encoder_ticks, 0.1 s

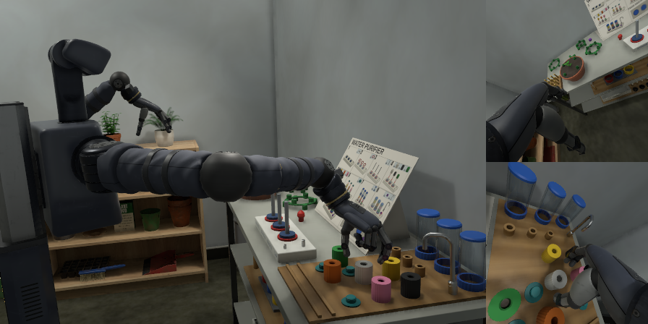R joints 96 70 -106 89 55 -75 87, 563 -529 77, 0 0 -100, 50 -86 0, 64, tips 14 7 124, 24 86 125, 7 86 125, -10 40 66, -22 39 59. L joints 90 89 -50 120 96 -90 23, 404 378 313, 0 0 -100, -98 18 0, 96, tips 15 12 123, 21 -106 124, 4 -106 125, -13 -107 122, -28 -104 102. Torso joints 599. Base. Camera -161 -1180 502, 51 83 -20, 84 -53 -5
3138,2840,845,3064,2671,1193,3043,64,14,7,124,24,86,125,7,86,125,-10,40,66,-22,39,59,3070,3061,1475,3419,3140,1029,2311,96,15,12,123,21,-106,124,4,-106,125,-13,-107,122,-28,-104,102,599,0,0,2048

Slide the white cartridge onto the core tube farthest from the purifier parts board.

3133,2839,844,3063,2667,1196,3048,62,15,10,124,24,83,125,7,84,125,-10,40,66,-21,39,59,3070,3060,1475,3419,3140,1028,2311,96,15,12,123,21,-106,124,4,-106,125,-13,-107,122,-28,-104,102,599,0,0,2048
